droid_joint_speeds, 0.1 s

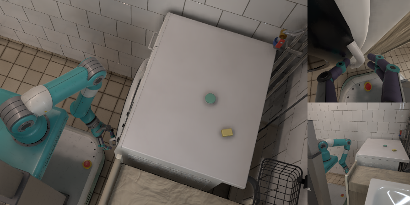R joints 34 90 118 78 -67 120, 164 -268 484, -29 -68 -68, -95 15 27, 35, tips 0 -25 122, 10 24 123, -10 24 123. Torso joints 405. Camera -184 -498 2067, 36 6 -93, 31 -95 6

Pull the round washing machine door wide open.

[0.00, 0.00, 0.00, 0.00, 0.00, 0.00, 0.68, 0.000, 0.017, 0.000, 0.000, -0.013, 0.000, 0.000, -0.013, 0.000, 0.000]
